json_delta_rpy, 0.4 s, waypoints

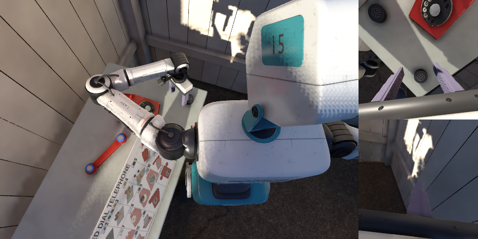R 509 -454 115, 75 45 -49, 61 -75 25, 0. L 362 221 127, -3 3 -100, 78 62 0, 78. Base. Camera -117 214 1058, 36 0 -93, -2 -100 -1

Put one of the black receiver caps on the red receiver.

{"right": {"position": {"x": -0.2, "y": 0.1, "z": 0.0}, "rotation": {"roll": 0.1, "pitch": -0.1, "yaw": 0.1}}, "left": {"position": {"x": 39.3, "y": -52.9, "z": -49.1}, "rotation": {"roll": -1.8, "pitch": -1.4, "yaw": 0.5}}, "base": {"forward": -0.1, "left": 0.0, "turn_left": 0.0}}
